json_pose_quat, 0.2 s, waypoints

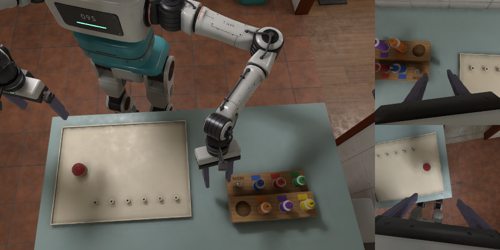R 435 -68 243, 0 0 -100, 0 -100 0, 128. L 479 502 86, 34 16 -93, 48 -87 2, 62. Base. Camera 691 455 1030, -37 -10 -92, -25 97 0
{"right": {"position": [0.435, -0.068, 0.243], "rotation": [0.000, -1.000, 0.001, 0.000], "gripper": 0.128}, "left": {"position": [0.479, 0.502, 0.086], "rotation": [0.036, -0.950, -0.247, -0.187], "gripper": 0.062}, "base": [0.000, 0.000, 0.000]}

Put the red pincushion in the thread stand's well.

{"left": {"position": [0.488, 0.446, 0.088], "rotation": [0.020, -0.961, -0.188, -0.201]}}
